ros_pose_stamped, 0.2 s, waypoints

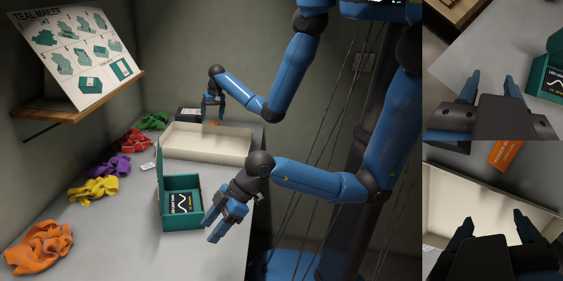R 303 -571 946, 7 -8 -99, -100 -3 -6, 82. L 529 140 954, 57 0 -82, 0 -100 0, 50. Base. Camera 703 695 1548, -26 -83 -48, -96 29 1
right_pose: {position: {x: 0.3033, y: -0.5710, z: 0.9455}, orientation: {x: 0.716, y: -0.696, z: 0.051, w: 0.006}}
right_gripper: {position: 0.0817}
left_pose: {position: {x: 0.5290, y: 0.1400, z: 0.9535}, orientation: {x: -0.954, y: 0.001, z: -0.300, w: 0.001}}
left_gripper: {position: 0.0502}
base: {forward: 0.0000, left: 0.0000, turn_left: 0.000}

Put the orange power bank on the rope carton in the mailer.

right_pose: {position: {x: 0.2777, y: -0.6212, z: 0.9433}, orientation: {x: 0.616, y: -0.787, z: 0.031, w: 0.006}}
left_pose: {position: {x: 0.5289, y: 0.1402, z: 0.9538}, orientation: {x: -0.954, y: 0.001, z: -0.300, w: 0.001}}
base: {forward: 0.0000, left: 0.0002, turn_left: 0.000}
